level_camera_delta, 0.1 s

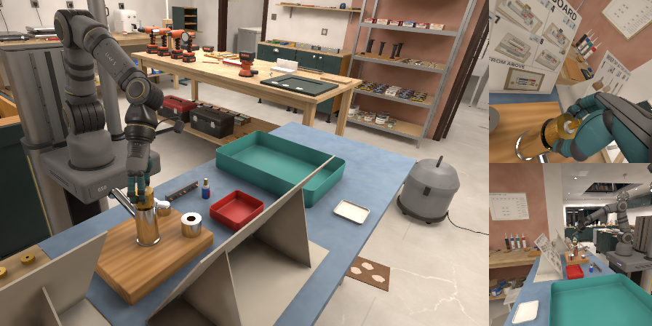R -199 390 560, -1 100 0, -3 0 -100, 32, tips 12 17 104, 21 62 105, 5 61 105. Base. Camera 560, 3 47 88, 100 -6 0

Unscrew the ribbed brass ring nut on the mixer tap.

R501500500500446500485t506540481i497478493m500481492 B500500500
